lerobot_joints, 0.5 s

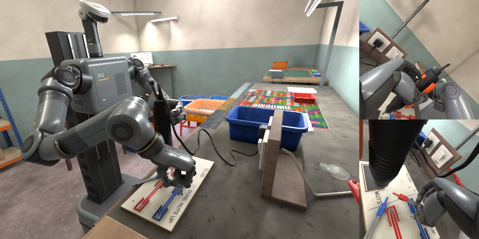R joints 29 46 -6 95 60 -81 -14, 635 -328 32, -1 -1 -100, 84 54 -2, 0, tips 18 34 108, 24 53 110, 6 45 63, -13 39 58. L joints 41 11 -56 96 -23 -31 147, 553 -245 187, 14 -99 -5, -99 -14 -5, 40, tips 17 -17 124, 26 -74 125, 6 -74 125, -13 -38 59. Torso joints 501. Base. Camera 816 -664 370, -42 83 -37, 90 43 -5
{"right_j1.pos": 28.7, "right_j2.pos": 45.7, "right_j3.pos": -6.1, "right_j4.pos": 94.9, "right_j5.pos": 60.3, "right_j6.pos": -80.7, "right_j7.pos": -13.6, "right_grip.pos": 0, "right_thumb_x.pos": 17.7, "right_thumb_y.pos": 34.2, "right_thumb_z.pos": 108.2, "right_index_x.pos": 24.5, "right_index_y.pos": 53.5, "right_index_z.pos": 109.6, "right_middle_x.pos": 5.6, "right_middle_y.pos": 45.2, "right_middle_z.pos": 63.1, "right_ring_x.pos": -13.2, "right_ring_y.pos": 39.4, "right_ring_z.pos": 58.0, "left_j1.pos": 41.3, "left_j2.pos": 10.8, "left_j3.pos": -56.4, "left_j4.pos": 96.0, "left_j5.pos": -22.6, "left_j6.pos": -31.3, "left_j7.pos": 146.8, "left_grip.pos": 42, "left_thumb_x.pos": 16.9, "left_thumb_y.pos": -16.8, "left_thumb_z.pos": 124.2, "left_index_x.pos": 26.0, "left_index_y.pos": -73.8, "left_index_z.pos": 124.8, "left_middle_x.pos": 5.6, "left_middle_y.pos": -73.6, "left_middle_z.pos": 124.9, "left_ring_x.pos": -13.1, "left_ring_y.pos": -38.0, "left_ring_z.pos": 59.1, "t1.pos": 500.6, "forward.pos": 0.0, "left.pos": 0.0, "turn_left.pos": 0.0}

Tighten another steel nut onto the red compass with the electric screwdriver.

{"right_j1.pos": 28.7, "right_j2.pos": 45.7, "right_j3.pos": -6.1, "right_j4.pos": 95.0, "right_j5.pos": 60.3, "right_j6.pos": -80.8, "right_j7.pos": -13.6, "right_grip.pos": 1, "right_thumb_x.pos": 19.6, "right_thumb_y.pos": 43.1, "right_thumb_z.pos": 104.0, "right_index_x.pos": 23.5, "right_index_y.pos": 45.9, "right_index_z.pos": 104.9, "right_middle_x.pos": 5.6, "right_middle_y.pos": 45.2, "right_middle_z.pos": 63.0, "right_ring_x.pos": -13.4, "right_ring_y.pos": 39.9, "right_ring_z.pos": 57.9, "left_j1.pos": 41.4, "left_j2.pos": 10.5, "left_j3.pos": -56.4, "left_j4.pos": 96.6, "left_j5.pos": -21.5, "left_j6.pos": -32.2, "left_j7.pos": 147.0, "left_grip.pos": 26, "left_thumb_x.pos": 19.4, "left_thumb_y.pos": -36.2, "left_thumb_z.pos": 121.1, "left_index_x.pos": 25.0, "left_index_y.pos": -65.0, "left_index_z.pos": 123.7, "left_middle_x.pos": 5.6, "left_middle_y.pos": -64.7, "left_middle_z.pos": 122.7, "left_ring_x.pos": -13.3, "left_ring_y.pos": -38.7, "left_ring_z.pos": 58.6, "t1.pos": 500.8, "forward.pos": 0.0, "left.pos": 0.0, "turn_left.pos": 0.0}
